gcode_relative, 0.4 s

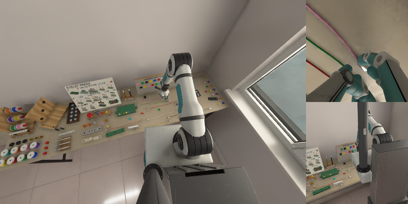R 584 18 35, -1 -2 -100, -1 -100 2, 38, tips 0 28 100, 16 -5 147, 15 21 147, -15 21 147, -16 -5 147. Base. Camera 9 182 997, 48 -4 -88, -8 -100 0

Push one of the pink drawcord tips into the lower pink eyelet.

G91 G1 X-0.5 Y0.1 Z-16.1 A0.3 B-0.4 C0.0 S37.0
